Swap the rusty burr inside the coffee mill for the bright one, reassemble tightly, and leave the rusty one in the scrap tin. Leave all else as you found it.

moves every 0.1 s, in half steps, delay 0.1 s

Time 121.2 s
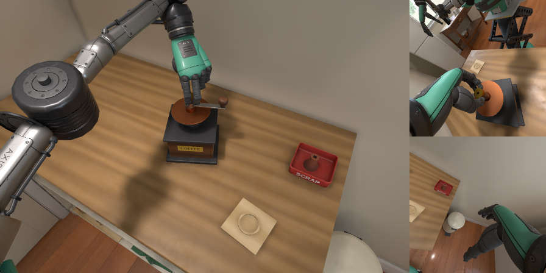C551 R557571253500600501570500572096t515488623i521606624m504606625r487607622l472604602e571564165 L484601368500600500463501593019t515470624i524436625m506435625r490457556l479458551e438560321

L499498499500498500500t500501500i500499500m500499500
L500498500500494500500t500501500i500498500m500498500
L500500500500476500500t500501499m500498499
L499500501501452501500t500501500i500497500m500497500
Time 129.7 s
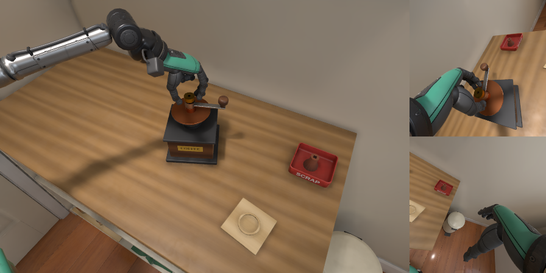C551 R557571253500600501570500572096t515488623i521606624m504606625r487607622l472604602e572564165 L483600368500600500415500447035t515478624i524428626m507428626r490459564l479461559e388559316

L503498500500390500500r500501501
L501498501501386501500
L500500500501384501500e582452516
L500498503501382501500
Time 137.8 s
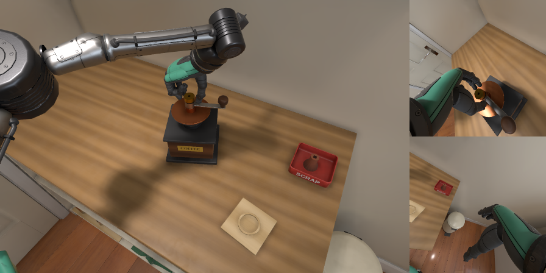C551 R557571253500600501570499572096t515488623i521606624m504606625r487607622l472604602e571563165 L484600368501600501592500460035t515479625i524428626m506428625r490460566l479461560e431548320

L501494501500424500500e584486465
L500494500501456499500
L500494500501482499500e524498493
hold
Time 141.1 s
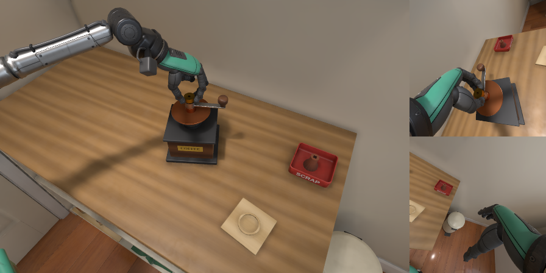C551 R557571253500600501570500572096t515488623i521606624m504606625r487607622l472604602e572564166 L484601368499600500403499475019t516470624i525437625m507435625r490457556l478458551e389560317

L500500503500610500500e582492527
L500498503500612500500
L500498503500612500500
L500498503499610501500
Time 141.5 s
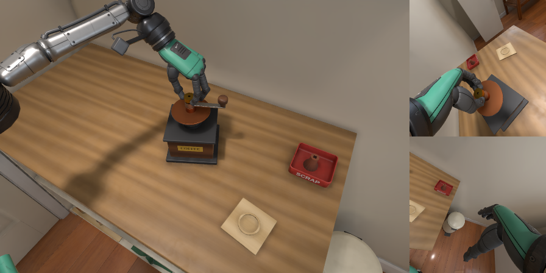C551 R557571253500600501570499572096t515488623i521606624m504606625r487607622l472604602e572564165 L483601368500600501413500549019t516470624i525437625m507435625r490457556l478458551e404559322

L501496501499596501500
L501496501499574501500
L501496499500548503500
L501496499500522503500
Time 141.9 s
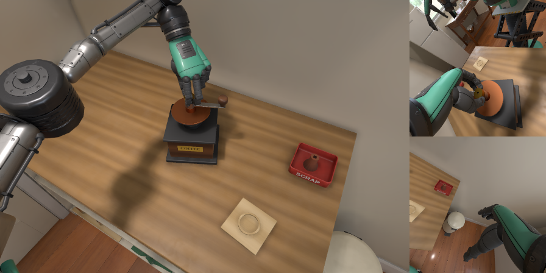C551 R557571253500600501570500572096t515488623i521606624m504606625r487607622l472604602e572564166 L483601368501600500457501590019t516469624i525437625m507435625r490457556l478458551e431560323

hold
hold
Lt500476491m499513494
Lt500488497i498506499m500507498
L501496499500498500500t500501500i500499500m501500500
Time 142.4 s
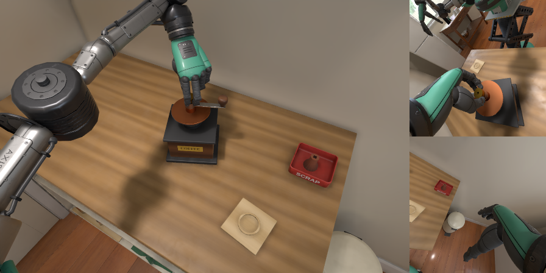C551 R557571253500600501570500572096t515488623i521606624m504606625r487607622l472604602e572564165 L483601368500600500462500593019t516470624i525437625m506435625r490457556l478458551e438561322

L501496499500496500500m500499500
L500498500501492501500t500501500i500499500m500498500
L500498500500476503500t500501500i500498500m500498500e455490506
L499500499500454500500t500502500i500497500m500497500
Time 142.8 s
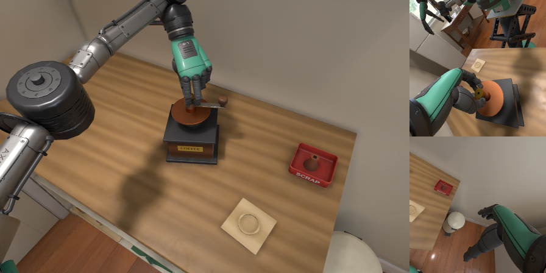C551 R557571253500600501570500572096t515488623i521606624m504606625r487607622l472604602e572564165 L484601368500600500459500591024t517473624i525434625m507433625r490457556l478458551e436561322

L496502499500422500500t499506500i499494500m500496500r500501502l500501501
L496498499500398500500r500502506l501502505
L497498497499386499500t499504500r500502505l500502504e355498485
L500498497500384497500r500503504l501502506
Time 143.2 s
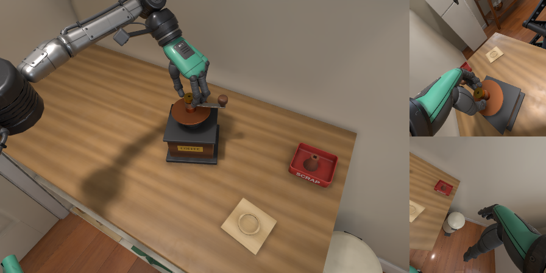C551 R557571253500600501570500572096t515488623i521606624m504606625r487607622l472604602e572564166 L484601368499600500416499554034t516478624i524429625m507429625r490459559l478460554e414559324

L501498496501388499500r500501505
L500504497501392499500l501500504e417506470
L503500500501396499500l500500502
L503498500500398497500r500500502
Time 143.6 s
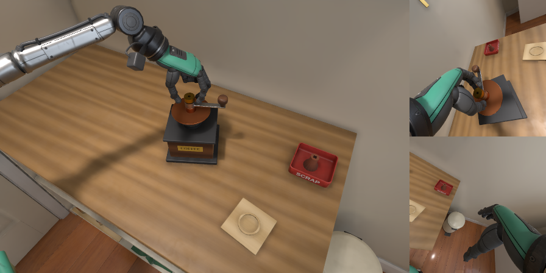C551 R557571253500600501570500572096t515488623i521606624m504606625r487607622l472604602e571564165 L483601368499600500402499479035t516479624i524428625m507428625r490460565l479461559e392559318

L501498499501398499500r500500501
L500498500501396499500e507478498
L503498500500392500500
L501498501500388500500
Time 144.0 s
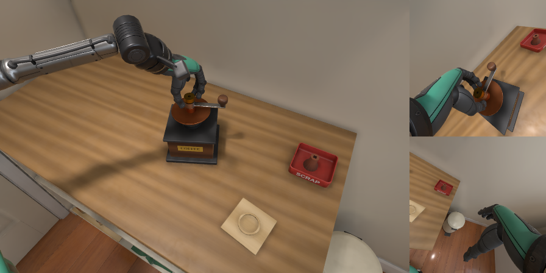C551 R557571253500600501570500572096t515488623i521606624m504606625r487607622l472604602e572564165 L484601368500600500440500420035t515479624i524428625m507428625r490460566l478461559e388558316

L501500501501384501500
L501500501501384501500e594452515
L501498501500384503500
L499498501500382503500
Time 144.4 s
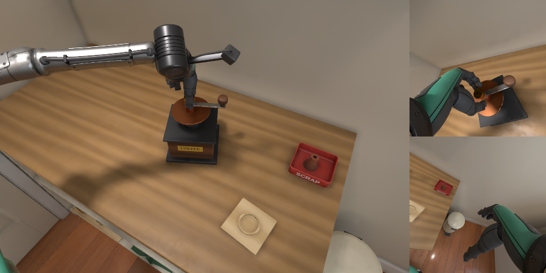C551 R557571253500600501570499572096t515488623i521606624m504606625r487607622l472604602e571563165 L484601368501600500525500403035t515479624i524428625m507428625r490460566l478461559e407548320

L500500500499382501500e616484504
L501500499499384501500
L501498499499384501500
L501500499499384501500e612512488
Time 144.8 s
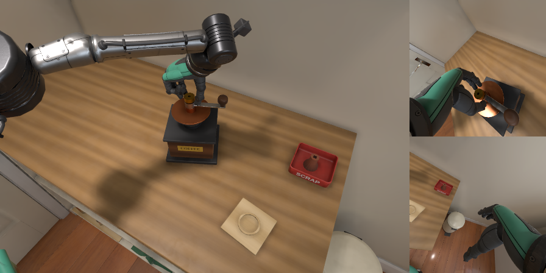C551 R557571253500600501570500572096t515488623i521606624m504606625r487607622l472604602e572564166 L484601368501600501588500453035t515479624i524428625m507428625r490460566l478461559e429547320

L500502497499392501500e606498474
L501498499499414501500e593494467
L500496500500442500500e570496473
L500496500501472499500
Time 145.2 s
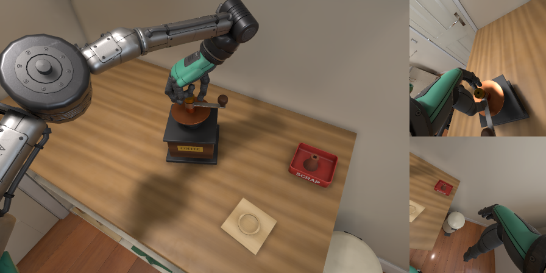C551 R557571253500600501570500572096t515488623i521606624m504606625r487607622l472604602e572564166 L484601368499600500600501510035t515479624i524428625m507428625r490460566l478461559e444547316

hold
hold
hold
hold
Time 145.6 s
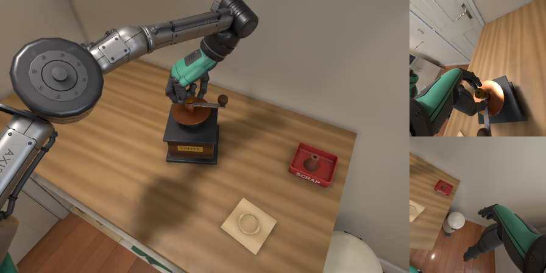C551 R557571253500600501570500572096t515488623i521606624m504606625r487607622l472604602e572564166 L484601368500600501599500517035t515479624i524428625m507428625r490460566l478461559e448546314

L499498501t500498500i500502500m499502500
L499498501500502500500t500493500i500506500m499505500
L497498500500504500500t499490500m500505500
Lt499496500i500506500m500505500
L499498501500506500500t500496500i499505500m500505500
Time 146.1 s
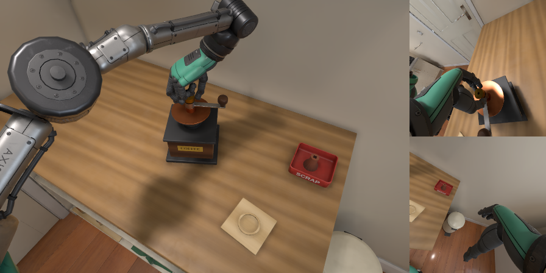C551 R557571253500600501570500572096t515488623i521606624m504606625r487607622l472604602e572564166 L484601368500600500599500515024t515472625i524433626m506433625r490460566l478461559e448546314

L500500500499512501500t501494498i499503499m500503499
L499500499500534500500t502483495i499507498m500507497r500500497l501499498e470484508
L499500499500562500500t503473490i498512496m500512494
L497500500500588500500i498512496r500500497l501500497e420468511
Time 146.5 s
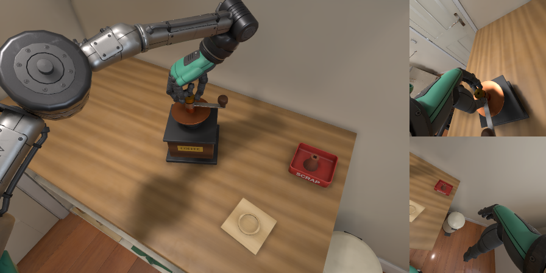C551 R557571253500600501570500572096t515488623i521606624m504606625r487607622l472604602e572564166 L484601368500600500600500499020t516471624i524436625m506435625r490460565l479461558e445545315

L497500500500604500500t501473490i498513496m499513495r500500497l500500498
L497500500500612500500r500500497l500500498e391492514
L499500499500614500500r500500497l500500498e381520519
L499502499499614499500r500500497l501499498e379544519
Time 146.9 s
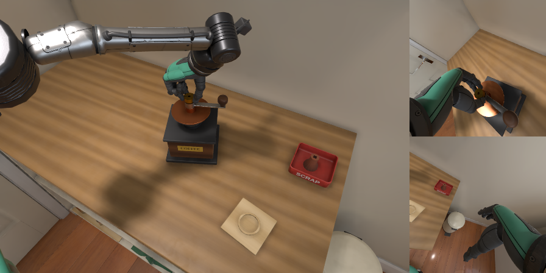C551 R557571253500600501570500572096t515488623i521606624m504606625r487607622l472604602e572564165 L484601368500600500573500432019t516470624i524437625m505436625r490460561l479460556e427539317

L497502497499614499500e379554510
L496502499500612500500r500499497l500499498
L496502499500612500500
L497502500500614500500
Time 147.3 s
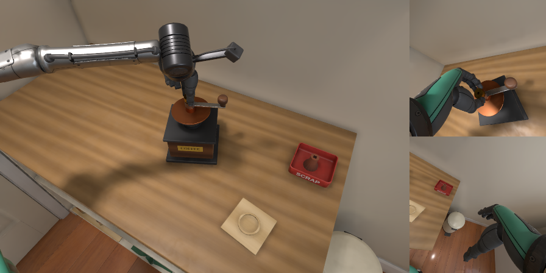C551 R557571253500600501570500572096t515488623i521606624m504606625r487607622l472604602e571564165 L484601368500600500502500400019t516470624i524436625m505436625r491460558l479459553e404549319

L497502500500614500500t500474490i498514495r499499499l500499498
L497502500499610499500
L497502500497606500500
L496502501497604500500r500498499
